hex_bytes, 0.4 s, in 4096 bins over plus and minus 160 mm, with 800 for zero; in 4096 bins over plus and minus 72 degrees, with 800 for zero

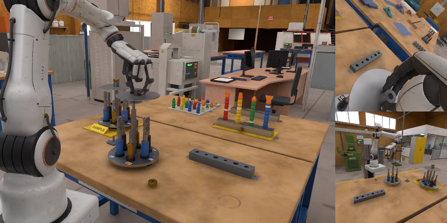R -111 216 1046, 3 100 -2, 94 -3 -33, 21, tips 21 44 176, 34 86 178, 9 86 178, -14 61 79, -31 59 72. Base. Camera 539, 1 28 96, 100 -3 0

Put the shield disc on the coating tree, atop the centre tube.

90767C89E800800800F4A800800800800800800800800800800800800800800800800800800
